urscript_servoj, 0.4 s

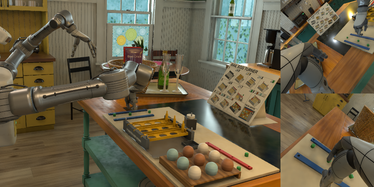R joints 95 40 -79 81 121 -60 -36, 690 2 65, 0 -4 -100, -1 100 -4, 15, tips 16 29 122, 17 73 124, 7 47 80, -11 44 72. L joints 68 88 -22 117 100 -90 32, 543 360 296, 0 0 -100, -94 34 0, 104, tips 9 10 133, 25 -112 135, 6 -113 135, -11 -113 131. Torso joints 570. Base. Camera 55 -1334 561, 44 86 -27, 89 -44 4
servoj([1.6654, 0.7013, -1.3723, 1.4058, 2.1149, -1.0463, -0.6337]) # right
rq_move(218) # right
set_thumb([0.016, 0.029, 0.122]) # right
set_index([0.017, 0.073, 0.124]) # right
set_middle([0.007, 0.047, 0.080]) # right
set_ring([-0.011, 0.044, 0.072]) # right
servoj([1.1943, 1.5413, -0.3811, 2.0399, 1.7452, -1.5736, 0.5510]) # left
rq_move(0) # left
set_thumb([0.009, 0.010, 0.133]) # left
set_index([0.025, -0.112, 0.135]) # left
set_middle([0.006, -0.113, 0.135]) # left
set_ring([-0.011, -0.113, 0.131]) # left
set_torso([0.570])
set_base([0.000, 0.000, 0.0000])

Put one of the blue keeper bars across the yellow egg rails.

servoj([1.6185, 0.6858, -1.3931, 1.4239, 2.0629, -0.9977, -0.6214]) # right
set_index([0.017, 0.073, 0.123]) # right
set_middle([0.006, 0.047, 0.080]) # right
set_base([0.000, 0.000, 0.0001])
